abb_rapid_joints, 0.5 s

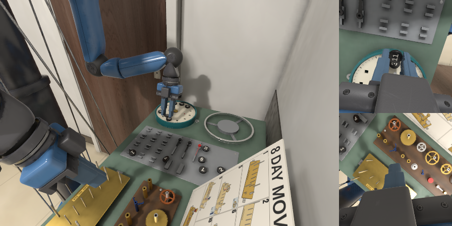R joints 21 -20 140 25 -105 -53, 346 -219 189, 34 31 -89, 67 -74 0, 0. L joints 7 -10 114 15 -108 -102, 357 194 77, -4 -26 -96, -99 15 0, 24. Torso joints 792. Base. Camera 544 -371 477, -25 79 -56, 96 29 -2
T_ROB_R: MoveAbsJ [20.7,-20.3,140.0,24.8,-105.0,-53.2], vmax, fine, tool0;
T_ROB_R: g_MoveTo 0.0;
T_ROB_L: MoveAbsJ [7.3,-10.4,114.2,15.5,-107.5,-101.5], vmax, fine, tool0;
T_ROB_L: g_MoveTo 24.0;
Set_torso [792.1];
Set_base [0.0,0.0,0.0];

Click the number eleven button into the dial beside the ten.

T_ROB_L: MoveAbsJ [14.3,0.2,104.3,2.8,-105.9,-112.5], vmax, fine, tool0;
T_ROB_L: g_MoveTo 0.0;
Set_base [0.2,0.0,0.0];
